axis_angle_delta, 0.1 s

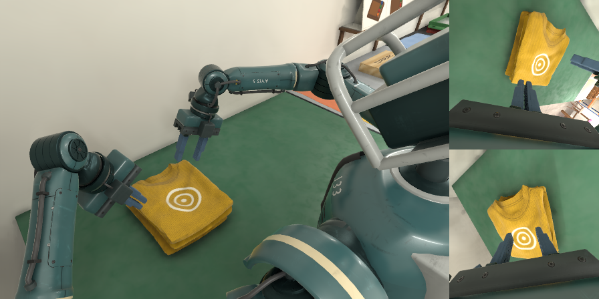R 509 93 142, 5 40 -91, -9 -91 -41, 47. L 420 275 173, 6 -47 -88, 11 -87 47, 4. Base. Camera -24 410 638, 61 -50 -62, -65 -76 -1

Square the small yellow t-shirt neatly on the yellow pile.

right position: -0.1 0.3 0.0; rotation: -0.05 -0.32 0.95 3.2; gripper: 6.6
left position: 0.0 0.8 0.1; rotation: 0.32 0.53 0.78 0.1; gripper: 0.7
